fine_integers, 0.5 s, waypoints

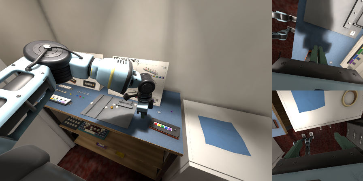R 415 -378 201, 0 0 -100, 0 -100 0, 110. L 510 93 60, 0 0 -100, 100 8 0, 5. Base. Camera 195 27 470, 76 25 -60, 32 -95 0
41469,-37758,20057,31408,-11,6,11000,51044,9274,5994,-21282,-23078,-45,469,0,0,0

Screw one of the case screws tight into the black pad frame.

41459,-37751,20042,31413,-11,5,11000,48991,4216,4611,-22407,-22079,29,0,-15,8,-1
